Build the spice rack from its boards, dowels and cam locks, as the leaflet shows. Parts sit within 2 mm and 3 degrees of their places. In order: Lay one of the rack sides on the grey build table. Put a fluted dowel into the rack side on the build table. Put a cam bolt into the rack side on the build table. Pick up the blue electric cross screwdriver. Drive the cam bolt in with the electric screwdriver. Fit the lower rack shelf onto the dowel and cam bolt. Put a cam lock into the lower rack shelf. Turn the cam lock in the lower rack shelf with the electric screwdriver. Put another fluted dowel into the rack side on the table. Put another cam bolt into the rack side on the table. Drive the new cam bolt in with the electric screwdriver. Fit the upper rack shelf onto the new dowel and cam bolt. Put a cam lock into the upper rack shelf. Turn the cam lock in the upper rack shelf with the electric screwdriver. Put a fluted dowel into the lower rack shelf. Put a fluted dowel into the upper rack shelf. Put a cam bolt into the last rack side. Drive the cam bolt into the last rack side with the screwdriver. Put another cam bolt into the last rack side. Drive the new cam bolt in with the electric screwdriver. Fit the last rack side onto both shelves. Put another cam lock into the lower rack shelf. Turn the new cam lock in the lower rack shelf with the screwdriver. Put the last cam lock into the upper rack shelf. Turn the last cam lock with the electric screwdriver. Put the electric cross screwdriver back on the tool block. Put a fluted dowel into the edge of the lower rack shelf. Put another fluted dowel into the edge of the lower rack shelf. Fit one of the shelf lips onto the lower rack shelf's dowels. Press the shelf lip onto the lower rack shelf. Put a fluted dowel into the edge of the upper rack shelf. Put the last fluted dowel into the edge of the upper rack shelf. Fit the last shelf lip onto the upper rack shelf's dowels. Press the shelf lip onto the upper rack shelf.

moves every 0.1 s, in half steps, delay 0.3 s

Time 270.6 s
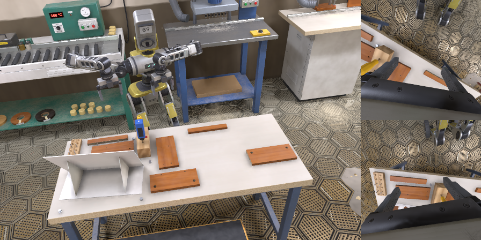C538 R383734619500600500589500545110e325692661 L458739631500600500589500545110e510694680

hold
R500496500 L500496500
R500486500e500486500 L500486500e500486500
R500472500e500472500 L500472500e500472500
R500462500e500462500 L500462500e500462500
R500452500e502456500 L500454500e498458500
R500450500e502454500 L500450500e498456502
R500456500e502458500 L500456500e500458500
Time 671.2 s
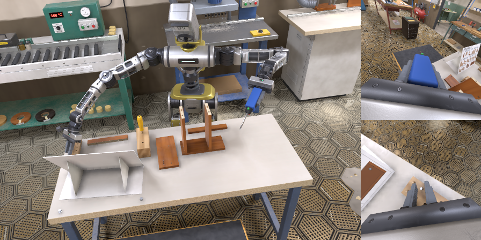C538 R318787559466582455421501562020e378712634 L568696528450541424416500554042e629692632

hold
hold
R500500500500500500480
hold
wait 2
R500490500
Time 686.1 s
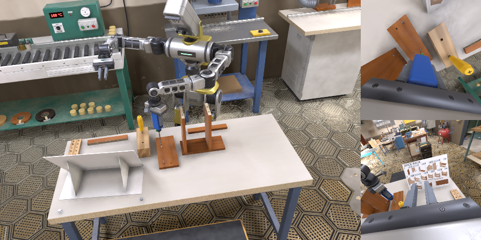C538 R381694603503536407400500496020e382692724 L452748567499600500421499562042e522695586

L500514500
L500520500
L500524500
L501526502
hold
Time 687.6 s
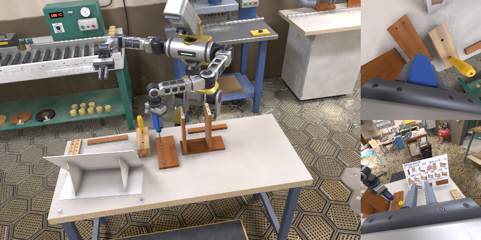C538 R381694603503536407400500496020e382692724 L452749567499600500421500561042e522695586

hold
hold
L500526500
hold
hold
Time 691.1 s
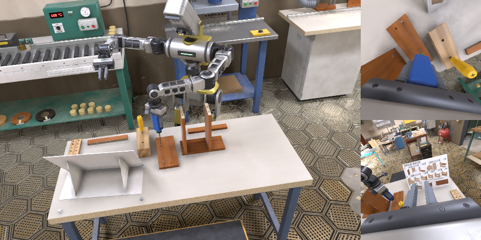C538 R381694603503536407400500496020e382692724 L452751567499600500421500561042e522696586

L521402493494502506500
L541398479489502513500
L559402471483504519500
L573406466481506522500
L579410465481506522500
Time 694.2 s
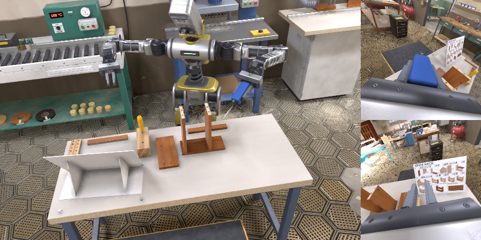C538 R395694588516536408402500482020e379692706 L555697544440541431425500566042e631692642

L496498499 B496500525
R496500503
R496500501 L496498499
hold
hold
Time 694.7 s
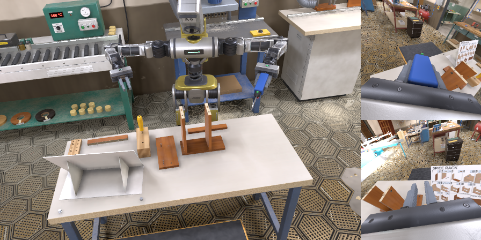C538 R420694571535536414407500463020e379692686 L585696562456541420413500549042e639692669

R500500502
hold
hold
R509522494511500502540
R520546488521498505540
R533570480529498505540
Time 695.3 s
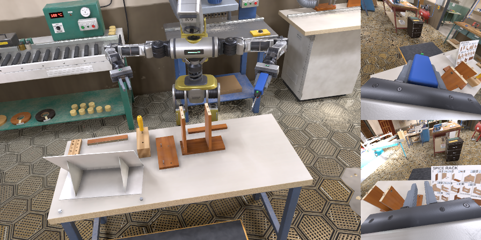C538 R419694572535536413407500463020e379692686 L585696562455541420413500549042e639692669

R541588479537500506540
R545602480544502509540
R550608482546504511512
R552610483547506513500
R553610487545506515500e537514407
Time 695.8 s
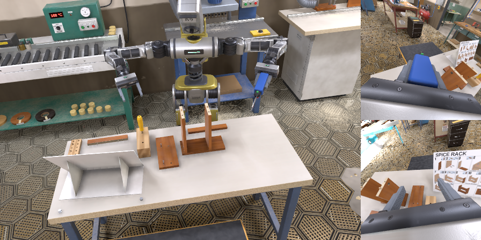C538 R425706568534552422408504462083e380695675 L585696562456541420413500549042e639692669

R555608491545508515500e546518409
R556606493543510515500e556524410
R556608497543510515500e564522412
R555606499543510515500
R555602501541512517500
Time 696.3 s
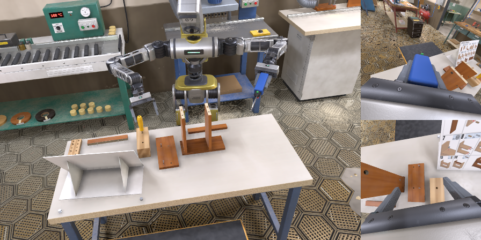C538 R441739564522586455405509471110e389700649 L585696562456541420413500549042e639692669

R553602503539512518500
R543598503529508513500
R529592503518506509500
R512576502
R504556501
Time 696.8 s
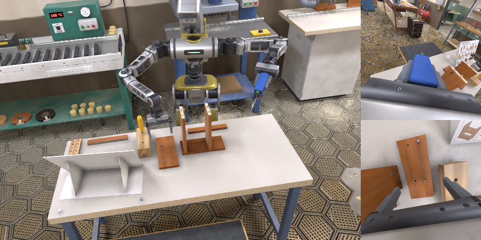C538 R456769563504600492401503484110e411708626 L585696562456541420413500549042e639692669

R500530500
hold
hold
hold
hold
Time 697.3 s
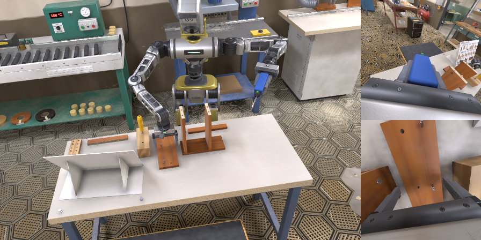C538 R460787564500600500401500486110e421716622 L585696562456541420413500549042e639692669

R500500500
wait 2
R504502487499500508500
R506506475498500514500
R506510477498500512500
R504514485
R501516496498500502500
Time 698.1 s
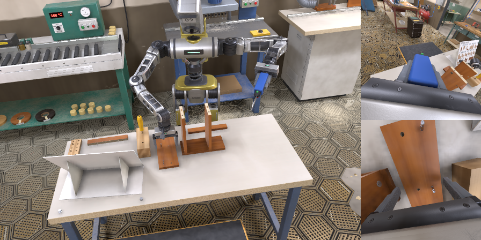C538 R460787562496600499401496486110e423716622 L585696562456541420413500549042e639692669

R500516500
R502514500500500500500
R500510500
R496504499
R492502499
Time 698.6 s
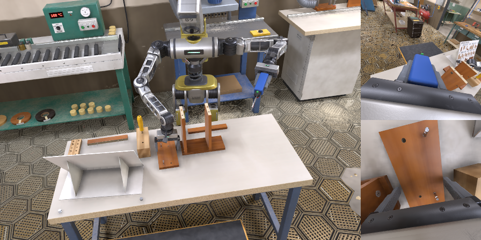C538 R461791559492600499401491487110e429717619 L585696562456541420413500549042e639692669

R492500499
R494500499500500498500
R496502499501500494500
R496504501501500492500
R496506501500500490500
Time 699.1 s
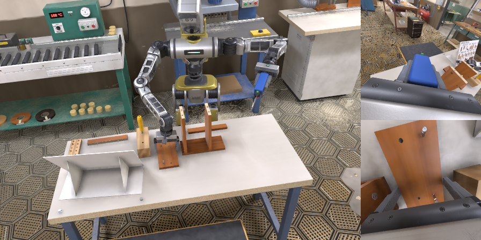C538 R460793559492600499401492487110e430718619 L585696562456541420413500549042e639692669

R498506500501500492500
R498508500501500496500
R498512500
R498514500
R500514500
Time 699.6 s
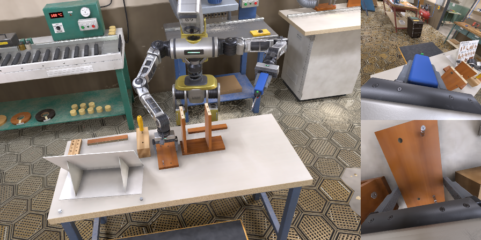C538 R459793559500600500401500487110e428719621 L585696562456541420413500549042e639692669

hold
R500508502
hold
hold
R500502502500500500490
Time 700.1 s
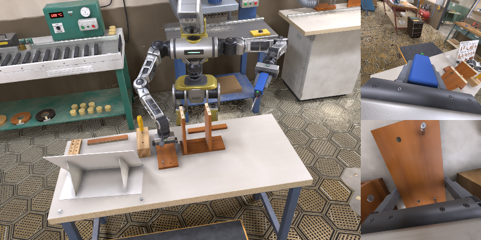C538 R459796559500600500401500486110e429720621 L585696562456541420413500549042e639692669

R500502502500500500490
R500502502502500500490
hold
R500496502
R500482502
R499462504
R499440508
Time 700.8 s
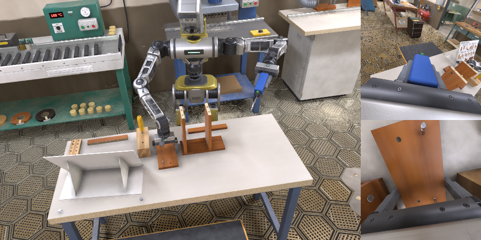C538 R459796559500600499401500486110e428720621 L585696562456541420413500549042e639692669

R495422521494500499500
R492408538487498496500
R488404553483496493500
R488402561480496491500
R489398559478494491500
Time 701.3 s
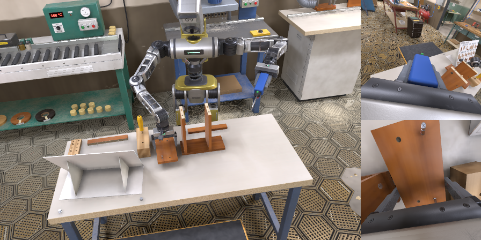C538 R459784561500600498401500486110e421715622 L585697561455541420413500549042e639692669

R490394552478494491500
R489390542476494490500
R487384531474494488500
R484380515469492487500
R479380495465490487500
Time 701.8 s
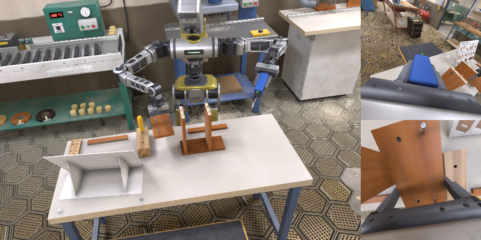C538 R456757576508597479402504482110e398704637 L585696562455541420413500549042e639692669

R466386477463488486500e469470556
R449394464459488487500
R431404463455490487500
R416414471453492487500
R410426483454496489500
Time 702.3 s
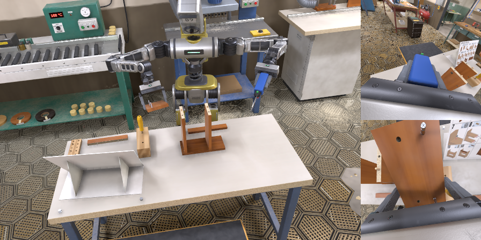C538 R451728579520587455404508473110e387696653 L585696562455541420413500549042e639692669

R412436494456498493500
R425446502463500494500
R442456508470502493500
R463472506479502495500
R484488503
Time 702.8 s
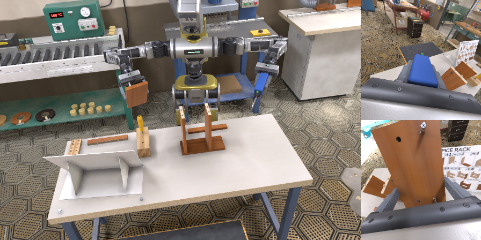C538 R427703571533555423408503462110e380693676 L585696562455541420413500549042e639692669

hold
hold
R500498502 B498500503
B492500512
B482500525
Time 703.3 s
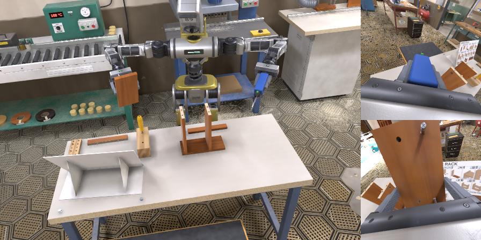C538 R419697572534541415407500463110e379692686 L585696561456541420413500549042e639692669

R503496504 L503496506 B473499539
R504494503 L505496507 B465498550
B459498559
L500498504 B454497566
B451497571
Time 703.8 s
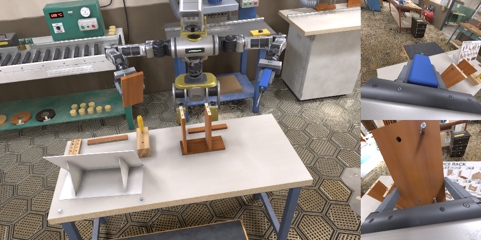C538 R428697573540541418410500456110e380692683 L594697574461541417409500542042e640692685

B450497573
R500498502 B451497572
B453496569
B457497563
B463498555
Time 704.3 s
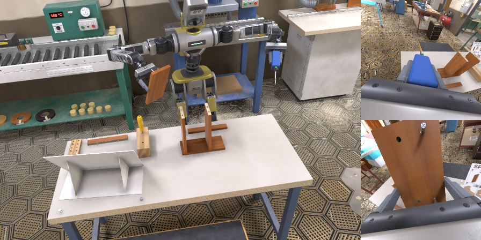C538 R461697582560541431424500435110e386692676 L621696626484541410402500518042e637692745

R498500499 B470499545
R498500499 B478499533
R496500498 L500498496 B486499520
B495500509
R497500497 L498500495 B500500509
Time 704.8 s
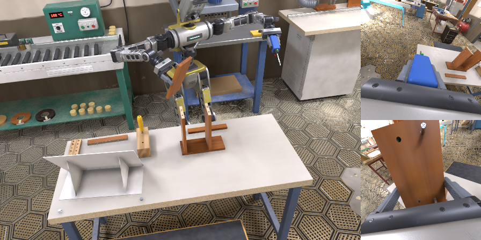C538 R485696595573541445440500420110e393692670 L632696673503541409400500496042e621692795

B501500521
R502498501 L501498503 B500500537
B500500550
R503496504 L502498505 B500500560
B500501566
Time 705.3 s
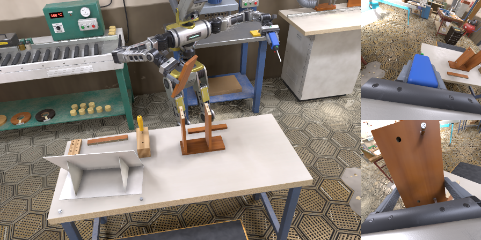C538 R494697598577541452447500415110e396692667 L635697687511541409401500488042e616692805

B499501569
R500498503 L500498503 B499500570
R499498502 B500500567
B500500559
B500500549
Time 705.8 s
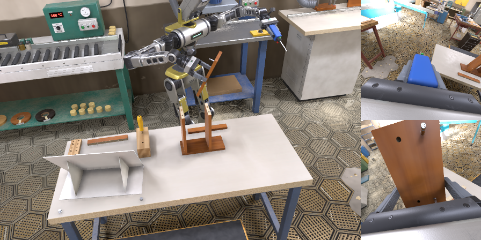C538 R530697602586541471468500405110e418692646 L646697721531541414406500466042e600692832

L497498500 B500500538
R496498498 B500500524
R496498498 L500498497 B500500510
L499498496
R497498500
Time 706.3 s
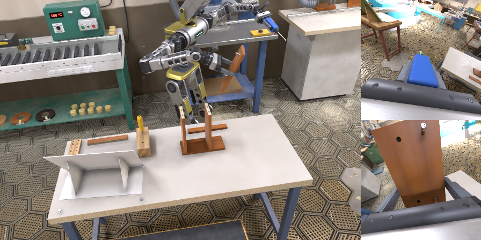C538 R559697612590541489487500401110e443692632 L649696752548541422415500448042e580692852

hold
R498498501
hold
hold
R508520501500498507500
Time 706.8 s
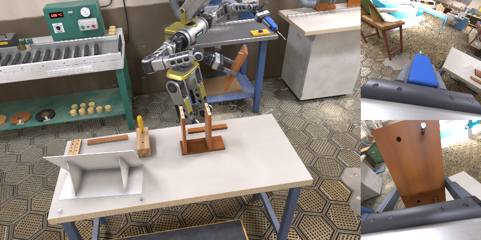C538 R563697614591541491490500400110e444692631 L649696756550541424416500445042e579692853

R518546504500496517500
R528570507500494527500
R532588509501492534500
R536602511499492538500
R537610512498492541500
R535614514500492543500
